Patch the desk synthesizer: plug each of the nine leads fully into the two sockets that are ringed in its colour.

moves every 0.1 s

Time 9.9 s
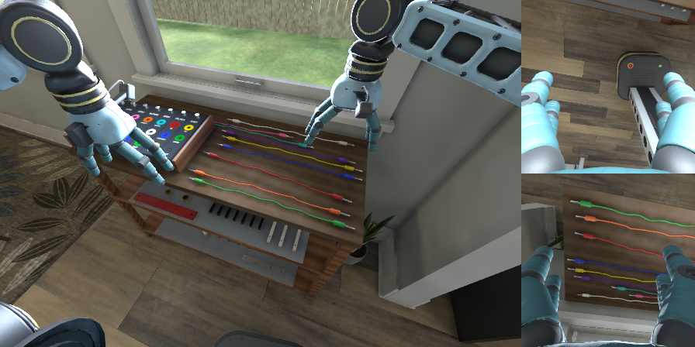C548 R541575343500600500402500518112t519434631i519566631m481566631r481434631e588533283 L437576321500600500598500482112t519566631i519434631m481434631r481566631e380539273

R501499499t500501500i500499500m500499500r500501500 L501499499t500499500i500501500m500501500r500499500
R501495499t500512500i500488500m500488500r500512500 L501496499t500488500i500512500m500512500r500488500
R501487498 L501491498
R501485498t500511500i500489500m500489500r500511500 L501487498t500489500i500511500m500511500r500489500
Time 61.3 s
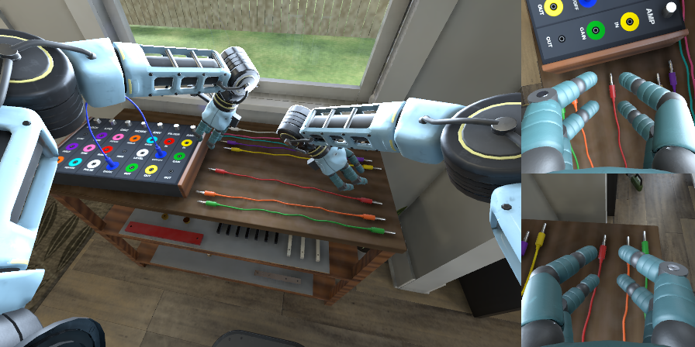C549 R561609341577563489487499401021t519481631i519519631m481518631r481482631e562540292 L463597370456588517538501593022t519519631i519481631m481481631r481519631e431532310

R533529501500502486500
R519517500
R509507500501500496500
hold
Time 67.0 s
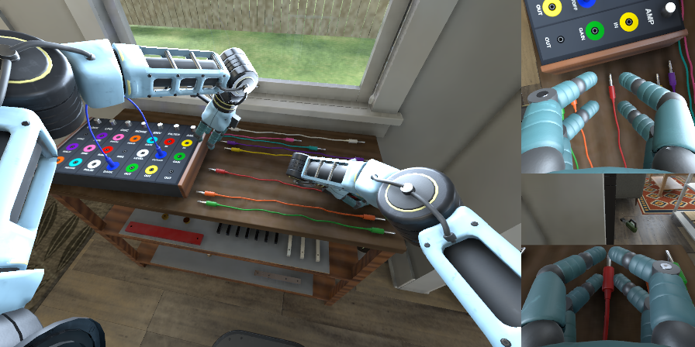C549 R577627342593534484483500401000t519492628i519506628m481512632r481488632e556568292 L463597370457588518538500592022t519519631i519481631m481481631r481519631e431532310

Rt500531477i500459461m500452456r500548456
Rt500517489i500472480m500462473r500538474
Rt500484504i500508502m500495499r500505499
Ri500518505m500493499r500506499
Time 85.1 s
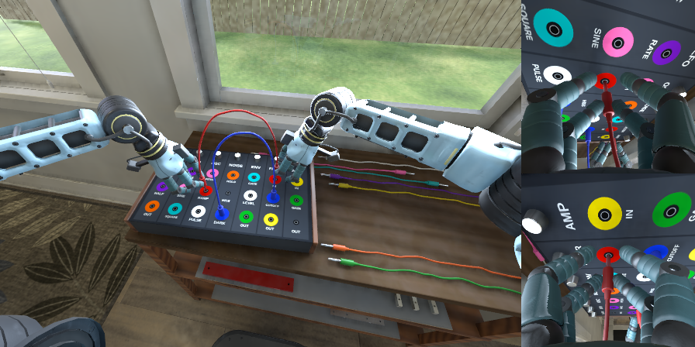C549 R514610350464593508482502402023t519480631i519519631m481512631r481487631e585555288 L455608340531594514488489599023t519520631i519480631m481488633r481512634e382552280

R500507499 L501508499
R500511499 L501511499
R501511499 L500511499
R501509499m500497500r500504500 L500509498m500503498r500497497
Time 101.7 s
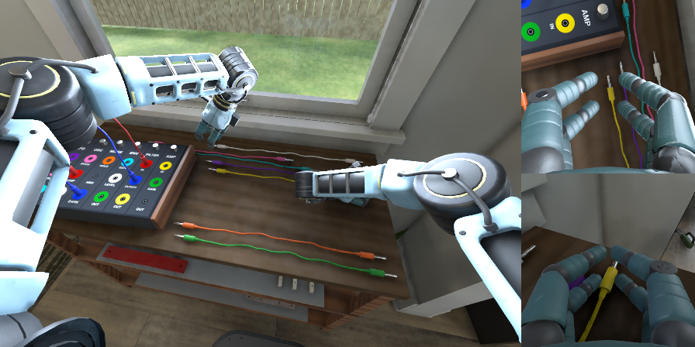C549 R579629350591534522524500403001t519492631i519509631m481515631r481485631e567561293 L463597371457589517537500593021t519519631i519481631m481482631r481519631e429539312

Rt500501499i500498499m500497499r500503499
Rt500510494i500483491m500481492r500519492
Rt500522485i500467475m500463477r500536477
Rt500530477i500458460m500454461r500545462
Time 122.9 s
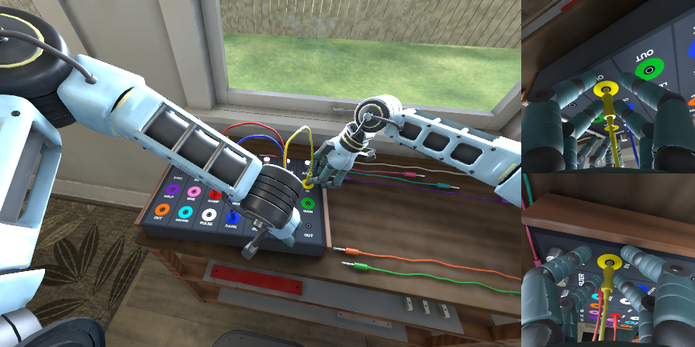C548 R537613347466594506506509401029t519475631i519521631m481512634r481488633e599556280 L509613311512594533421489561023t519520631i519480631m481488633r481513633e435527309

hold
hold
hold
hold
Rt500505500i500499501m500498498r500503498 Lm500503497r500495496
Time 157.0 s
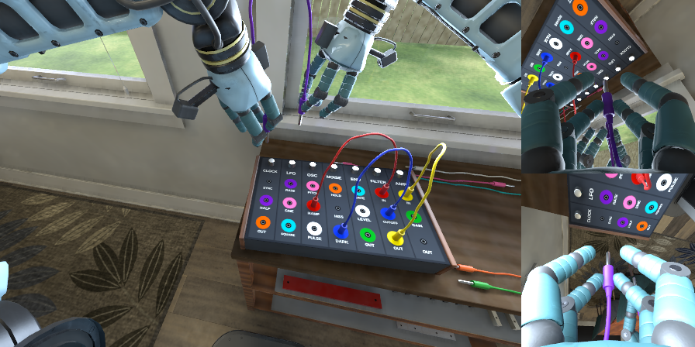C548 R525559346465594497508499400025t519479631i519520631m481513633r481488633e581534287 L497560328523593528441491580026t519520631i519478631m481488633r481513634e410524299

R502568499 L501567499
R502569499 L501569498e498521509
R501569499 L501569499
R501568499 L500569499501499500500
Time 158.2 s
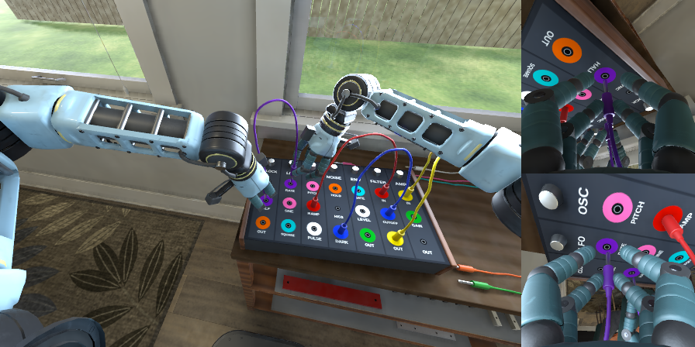C549 R525605347465594496508499400025t519479631i519520631m481513633r481488633e589555286 L497605328522593528441490580026t519520631i519478631m481488633r481513634e410539306

hold
hold
hold
R499504499500500499500 L501504500
R498508500 L502508502499500501500
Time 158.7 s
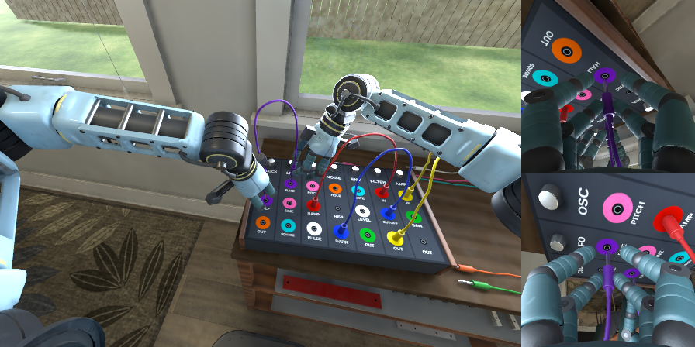C549 R525605347466594496508499400025t519479631i519520631m481513633r481488633e589555286 L498606329522593528441490580026t519520631i519478631m481488633r481513634e410539306

R498511500 L502510502
R499511500500500499500 L501510501e507502503
hold
hold
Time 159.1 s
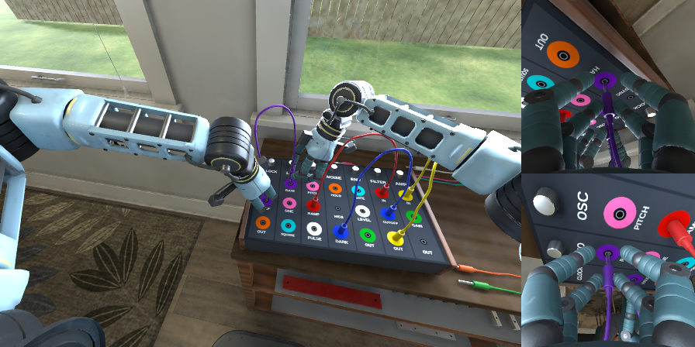C549 R525608347467594496508499400025t519479631i519520631m481513633r481488633e588557287 L498609329521594527441490580026t519520631i519478631m481488633r481513634e412540306

L500501499
hold
R500500499
hold
R500502499 L500501499
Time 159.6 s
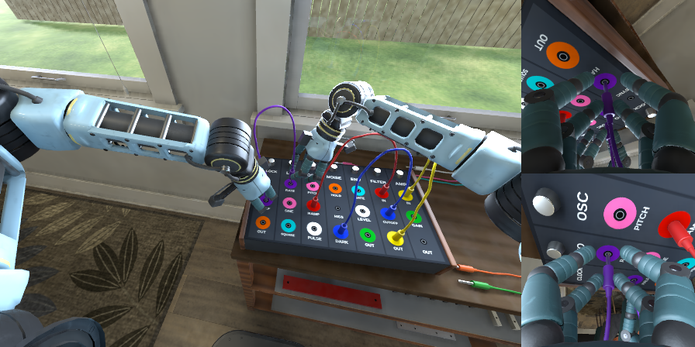C549 R525609347467594496508499400025t519479631i519520631m481513633r481488633e588557287 L498609329521594527441490580026t519520631i519478631m481488633r481513634e412540306

R500505499 L500505499
R500509499 L500509499
R500511499 L500512499
R500510499 L500511499
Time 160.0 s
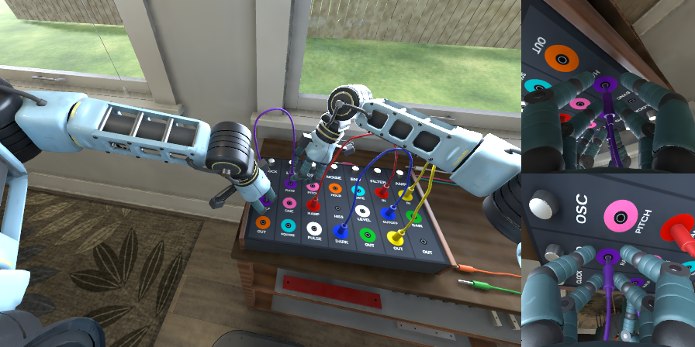C548 R525611347467594496508499400025t519479631i519520631m481512633r481488633e588558287 L498611329521594527441490580026t519520631i519478631m481488633r481513634e412541307

R500508499
R500505499
hold
hold
Rm500499499r500501499 Li500501500m500501499r500498499
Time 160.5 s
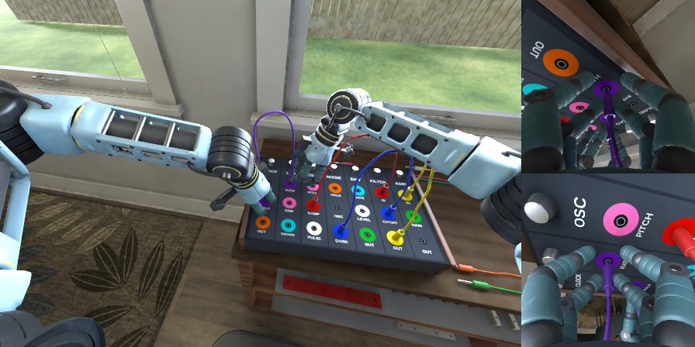C548 R525612348466594497508499400025t519479631i519520631m481512633r481488633e588559287 L498612330521594528441490580026t519520631i519478631m481489632r481513634e412542308

Rm500501500r500501500 Li500501500m500499500r500499500
R500499499500500498500m500501500r500499500 L500499500498501501500i500501500m500499500r500501500
R499493499501500496500t500503500i500497500 L500492500494501501500t500497500i500503500
R498486498501500495500 L501485501492502501500i500503500
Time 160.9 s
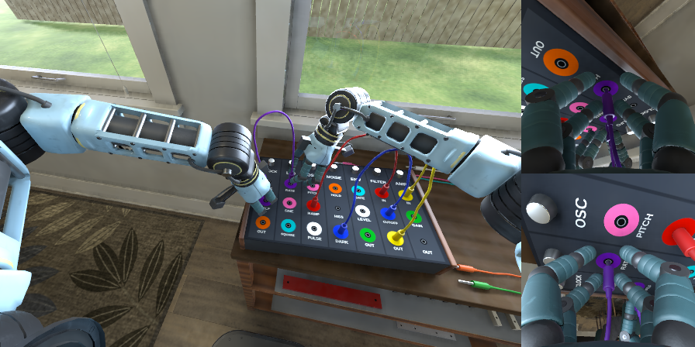C549 R525612347469595497508499400022t519481631i519519631m481515633r481486633e587558287 L498612329521595524441492581023t519519631i519480631m481486633r481515634e412542307

R498483498502500494500 L501482501490502500500i500503500
R498485498501500494500 L501484501491502500500
R499490498 L501490500
L501495500
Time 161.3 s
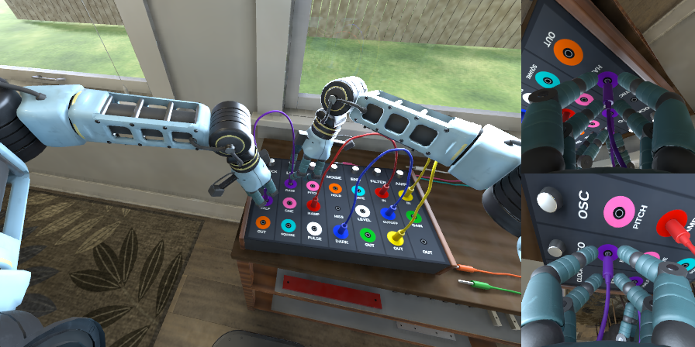C549 R524607347474597498508500400019t519482631i519517631m481514633r481486633e586555288 L498607330521597515443500582020t519518631i519482631m481487632r481515634e413541307

Rm500507499r500494499 Lm500494499r500506498
Rm500505498r500495498 Lm500495499r500505498
Rm500504498 Lr500503498
Rt500505500i500495500m500491499r500508499 Lt500495500i500505500m500507499r500491499
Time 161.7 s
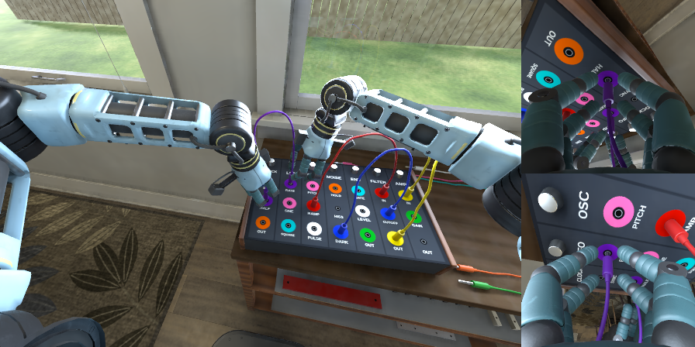C549 R524607347475597498508500400019t519482631i519517631m481518632r481482631e586554288 L498607330521597515443500582019t519517631i519482631m481482632r481519632e413541307

R499500499m500493499r500506500 Lm500506499r500493499
Rt500505500i500495500 L500499499t500495500i500505500m500506500r500493500
Rt500505500i500495500m500494500r500506500 Lt500495500i500505500m500505500r500494500
Rt500505500i500495500r500506500 Lt500495500i500505500m500505500r500494500
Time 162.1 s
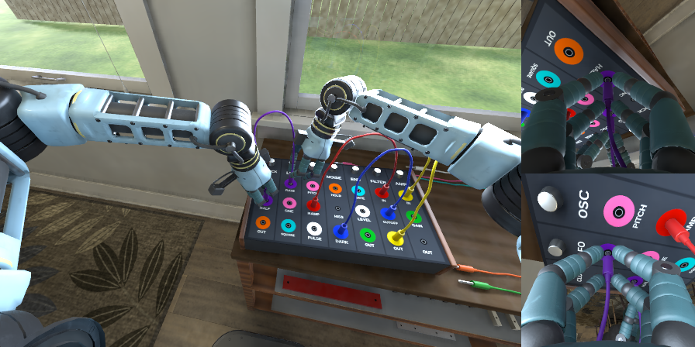C549 R524607347475597498508500400006t519489631i519511631m481510631r481489632e586554288 L498607330521597515443500582007t519511631i519488631m481490631r481510632e413541307

Rt500505500i500495500m500495500r500506500 Lt500495500i500505500m500505500r500494500
Rt500505500i500495500m500500499r500501499 Lt500495500i500505500m500501500r500499499
Rt500505500i500495500m500500499 Lt500495500i500505500
Rt500505500i500495500 Lt500495500i500505500
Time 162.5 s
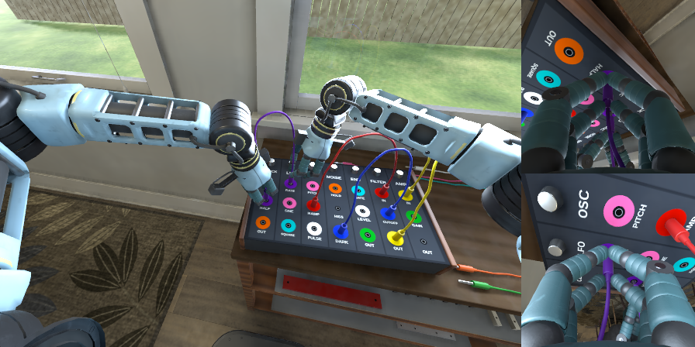C549 R524607347474597498508500400000t519494632i519507632m481511631r481490631e586554288 L498607330521597515443500582000t519505632i519492632m481490632r481510632e413541307

Rt500506500i500494500 Lt500494500i500506500m500501499
Ri500493499 Li500507499
Rt500506497i500490496m500492497r500508497 Lt500494497i500509496m500509497r500492497
R500500499t500510494i500484491m500486494r500514494 L500500499t500483489i500527483m500526486r500475486
R500503499t500506497i500490496m500492498r500508498 L500503499t500470478i500543464m500542468r500458468
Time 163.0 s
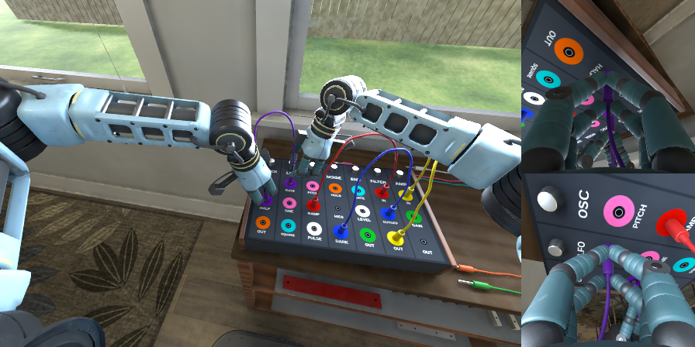C549 R524607347474597498508500400000t519495632i519506632m481509631r481491631e586554288 L498607330521597515443500582000t519503631i519494632m481492631r481509631e413541307

R500507499t500519489i500472483m500474486r500526486 L500507499t500463468i500549447m500548451r500452451
R501511499t500531478i500457463m500458467r500541467 L500511498t500464469r500452451
R501515499t500537469i500451447m500452452r500548452 L500515499t500465470
R501517500m500453452 L500517500t500466471
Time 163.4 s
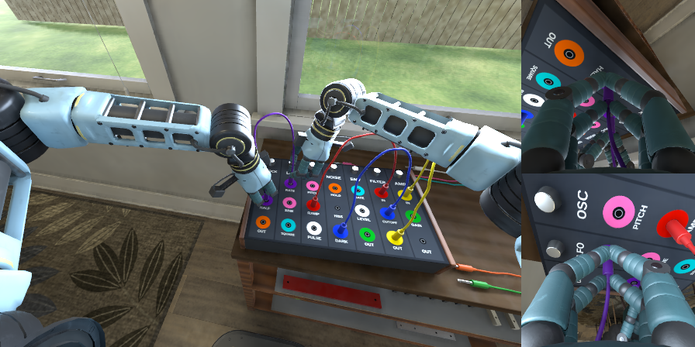C548 R524609348474597498508500400000t519497631i519506632m481508631r481492631e586556289 L499609330521596515443500582000t519502630i519494632m481492631r481509631e413542308

R501518500t500535470 L500517500
hold
R501510499 L499510499
Rt500534471
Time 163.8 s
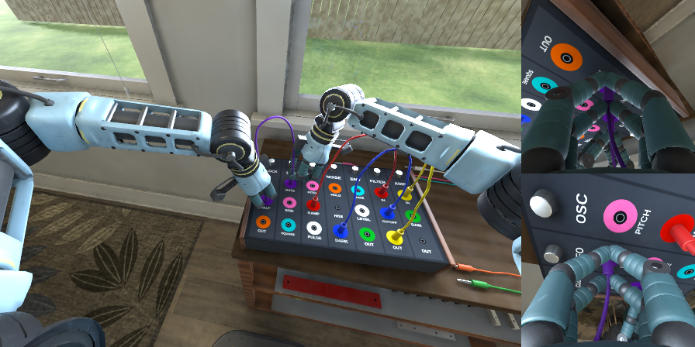C548 R524611348473596498508501400000t519498630i519506632m481508631r481492630e586557289 L499611331522596516443499582000t519502630i519494632m481493631r481509631e413543309

hold
hold
hold
R501505499t500531475i500454453m500456458r500544459 L500505499t500469475i500546454m500545458r500455458e503497501
R501500499t500515489i500471478m500472481r500528481 L500500499t500485489i500529478m500528480r500471480
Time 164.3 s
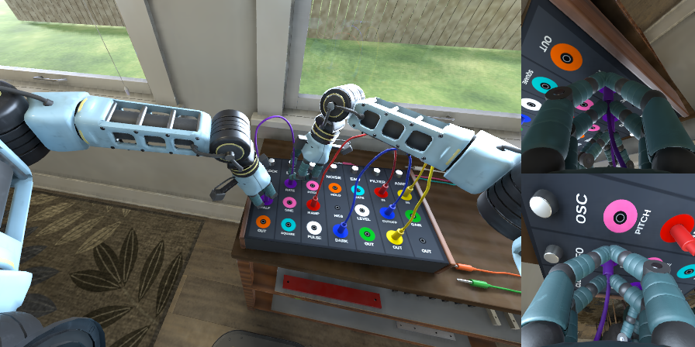C548 R525611348473596498508500400000t519498630i519506632m481508631r481492630e586557289 L499611331522596516443500582000t519502630i519494632m481492631r481509631e413543308

Rt500493499i500499495m500498497r500501497 Lt500507499i500501496m500501497r500498497
R500500498t500485501i500511499m500509501r500490501 L500500499t500515501i500489499m500490500r500509500
R500500498i500512500m500510500r500489501 L500500498m500489500r500510500
R500498498m500511501r500489501 L500499498m500489501r500510501
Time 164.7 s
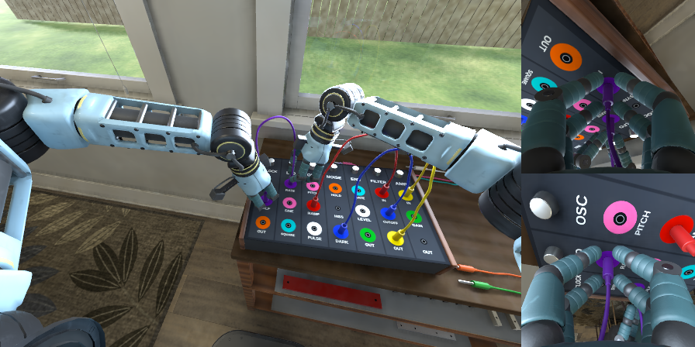C549 R524611347474597498508500400014t519484631i519514631m481515631r481484631e586556287 L498611329521597515443500582014t519515631i519486631m481484630r481516630e413542307

R500493498m500505500r500495500 L500494498m500495501r500504501
R500489498m500501500r500499500 L500489499m500499501
R500486499r500502500 L500486499m500501500r500499500
R501486499 L500485500
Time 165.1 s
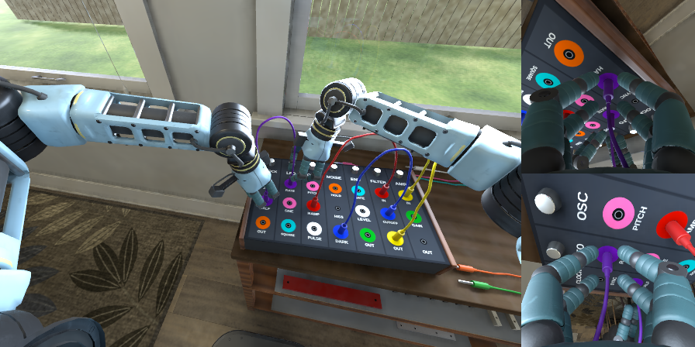C549 R524608347474597498508500400019t519483631i519518631m481518631r481482631e586555288 L498608329521597515443500582018t519517631i519483631m481481631r481518631e413541307

R501489499 L500489500m500501500
hold
hold
hold
hold
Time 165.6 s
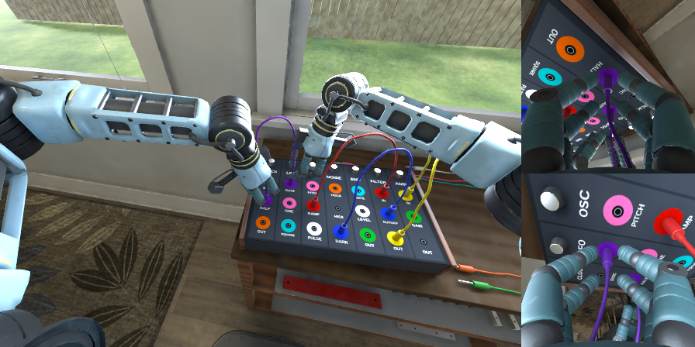C549 R525606347474597498508500400019t519483631i519518631m481518631r481483631e586554288 L498606330521597515443500582018t519517631i519483631m481482631r481518631e413540307

R500490499t500499500i500501500r500499500 L500490499t500501500i500499500m500499500r500501500
R499478499 L500478499
R499459499501500498500 L501460499499500501500t500501500
R499444499501500496500 L501444499498500503500
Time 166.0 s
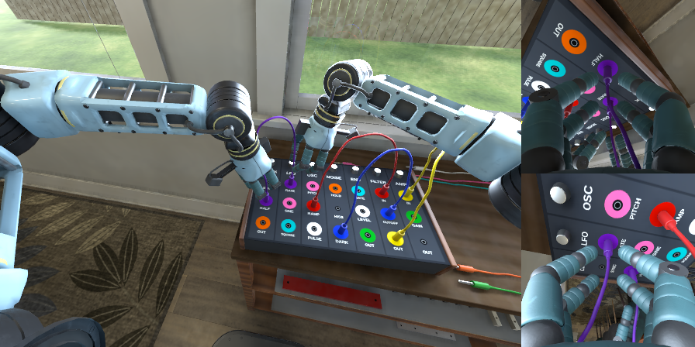C549 R524598347475597498508500400021t519482631i519519631m481518631r481482631e586551288 L498598330520597514443500582020t519518631i519482631m481481631r481519631e412538306

R499432499501500495500 L501433499497501504500
R499426498500500494500 L501426499496501505500e514470495
R500423498500500494500 L501423499496500506500
R499423498500500493500 L501422499496500506500
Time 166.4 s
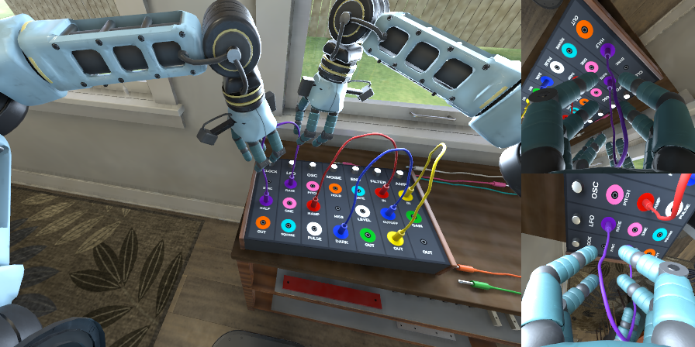C549 R524574347482598499508500400021t519482631i519519631m481518631r481482631e580540288 L498574330515598510443500582020t519518631i519482631m481481631r481519631e416529304

R499425498500500493500 L501424498496500505500
R499429498501500494500 L501429498497500505500
R499442498501500495500 L501442498497500504500
R499457497 L501457499
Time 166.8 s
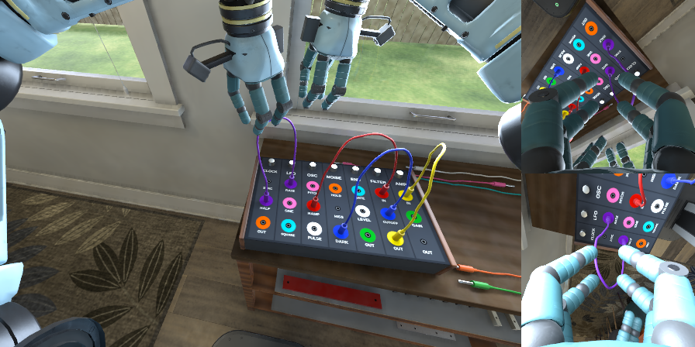C549 R524552347488599499508500400021t519482631i519519631m481518631r481482631e570528287 L499552330510599506443500582020t519518631i519482631m481481631r481519631e423520303

R500475498500500498500 L501475499499500502500
R500488498
hold
L500498499
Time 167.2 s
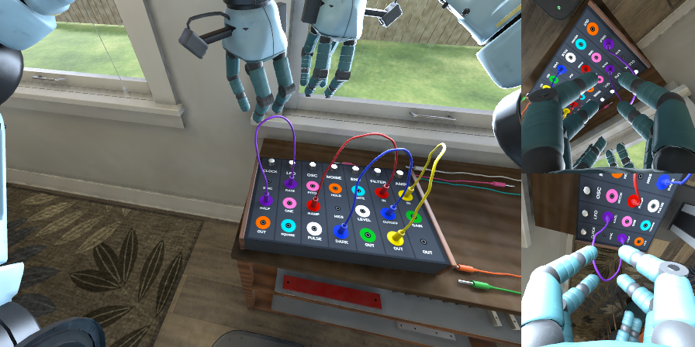C549 R524548347489599499508500400021t519482631i519519631m481518631r481482631e565525286 L499548330509599506443500582020t519518631i519482631m481481631r481519631e425518302

hold
hold
hold
hold
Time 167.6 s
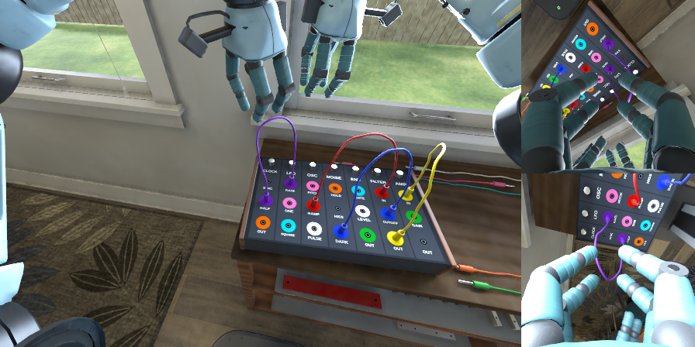C549 R524548347489599499508500400021t519482631i519519631m481518631r481482631e565525287 L499548330509599506443500582020t519518631i519482631m481481631r481519631e426517302

hold
B500496500
B501489500
B502481500
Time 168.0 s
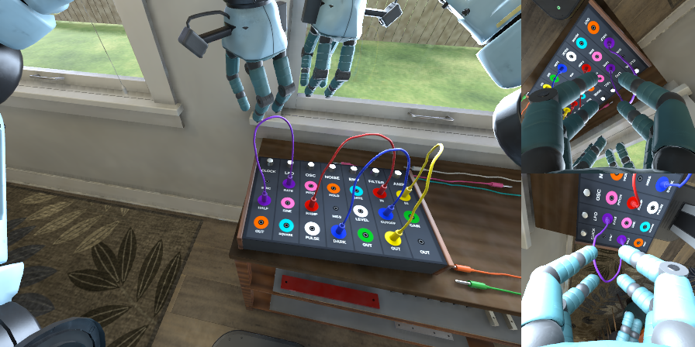C549 R525548347490599499508500400021t519482631i519519631m481518631r481482631e565525286 L499548330509599506443500582020t519518631i519482631m481481631r481519631e426518302

B503473500
B503465499
B503458499
B504452499
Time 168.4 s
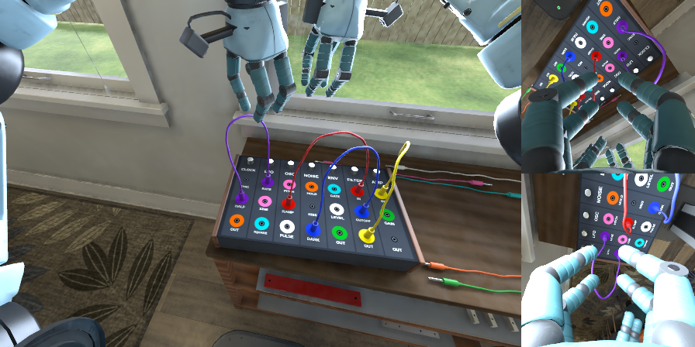C549 R525548347489599499508500400021t519482631i519519631m481518631r481482631e563525287 L499548330509599506443500582020t519518631i519482631m481481631r481519631e424517302

B505446500
B505441500
B505437499
B506434499
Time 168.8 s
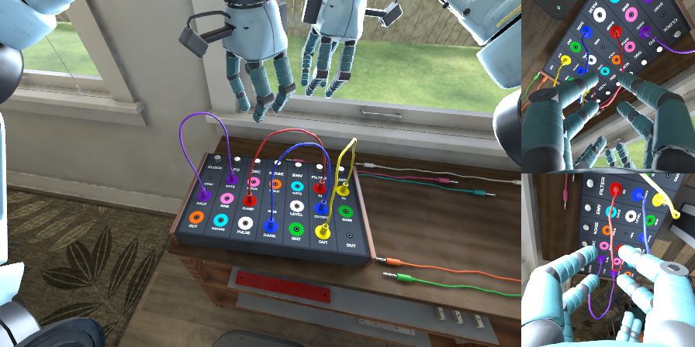C549 R524548347489599499508500400021t519482631i519519631m481518631r481482631e562525287 L499548330509599506443500582020t519518631i519482631m481481631r481519631e422517302

B506432499
B506430499
B506430499
B506431499
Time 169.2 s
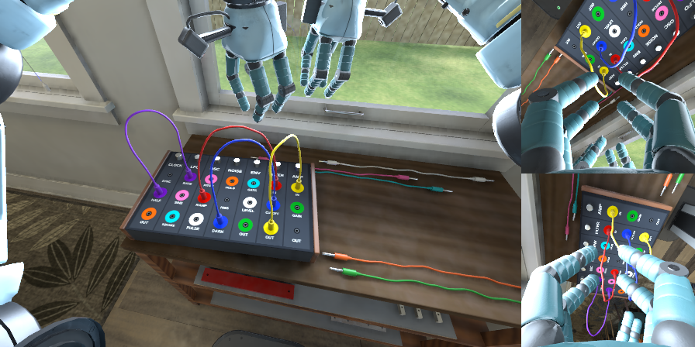C549 R524548347489599499508500400021t519482631i519519631m481518631r481482631e561525287 L499548330508599506443500582020t519518631i519482631m481481631r481519631e422518302

B506433499
B506436499
B505440499
B505444499
